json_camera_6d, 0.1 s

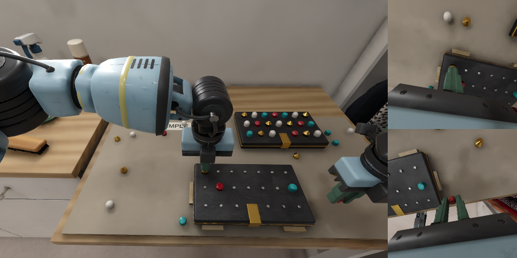R 323 150 391, 0 70 71, 100 0 0, 18. L 30 96 466, 0 70 72, 100 1 -1, 0. Base. Head 0 46. Camera 478, 0 -70 -72
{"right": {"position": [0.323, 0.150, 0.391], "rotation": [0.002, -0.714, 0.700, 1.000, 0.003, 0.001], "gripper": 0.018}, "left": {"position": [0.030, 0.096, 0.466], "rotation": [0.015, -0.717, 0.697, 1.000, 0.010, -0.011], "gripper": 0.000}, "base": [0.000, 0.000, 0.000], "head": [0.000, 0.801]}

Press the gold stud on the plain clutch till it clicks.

{"right": {"position": [0.321, 0.150, 0.392], "rotation": [0.001, -0.715, 0.700, 1.000, 0.005, 0.003], "gripper": 0.000}, "left": {"position": [0.030, 0.098, 0.468], "rotation": [0.015, -0.715, 0.699, 1.000, 0.012, -0.010], "gripper": 0.000}, "base": [0.000, 0.000, 0.000], "head": [0.001, 0.800]}
